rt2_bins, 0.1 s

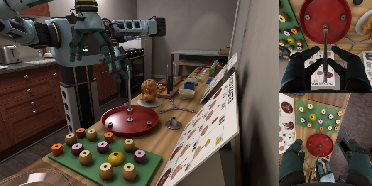R 443 -186 1126, 0 0 -100, -88 -47 0, 112, tips 19 -66 131, 19 66 131, -19 66 131, -19 -66 131. L 394 -14 1020, 42 12 -90, -27 96 0, 29, tips 19 22 131, 19 -22 131, -19 -11 132, -19 11 132. Base. Camera 929 -463 1197, -66 67 -34, 71 70 -2

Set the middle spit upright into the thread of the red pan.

0 128 128 128 128 128 128 0 128 128 128 128 128 128 128 128 128 128 128 128 128 128 128 128 128 128 190 128 128 128 128 128 128 128 128 128 128 128 128 128 128 128
